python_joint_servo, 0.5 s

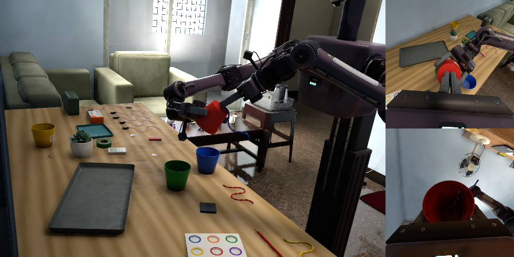R joints 65 19 -57 39 -69 68 -10, 614 -9 263, -9 97 22, -92 0 -39, 78. L joints 79 39 -62 103 -62 -12 -85, 592 8 308, 49 -58 -64, -76 -65 0, 4. Torso joints 774. Base. Camera 1270 893 607, -51 -79 -33, -85 51 9
right.servo_j([1.135, 0.333, -0.987, 0.683, -1.210, 1.193, -0.177])
right.gripper.move(0.078)
left.servo_j([1.385, 0.687, -1.089, 1.791, -1.083, -0.205, -1.484])
left.gripper.move(0.004)
torso.move(0.774)
base.move(0.000, 0.000, 0.000)

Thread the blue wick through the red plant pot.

right.gripper.move(0.075)
